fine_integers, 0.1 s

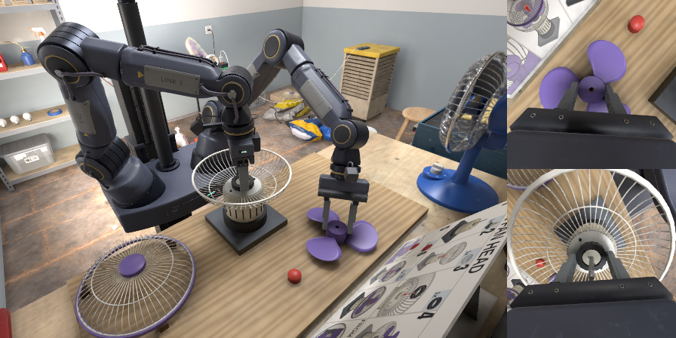R 426 28 167, 0 0 -100, -88 47 0, 55. L 613 170 55, 25 -35 -90, -81 -59 0, 47. Base. Camera 881 -280 565, -66 50 -56, 62 78 -4
42572,2786,16659,-16125,26928,7,5455,61310,17041,5510,25687,-13043,5837,4693,0,0,0

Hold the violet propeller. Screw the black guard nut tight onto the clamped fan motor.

42581,2817,16607,-8478,30231,-9,4491,61315,17040,5519,25694,-13046,5849,3721,-9,8,4
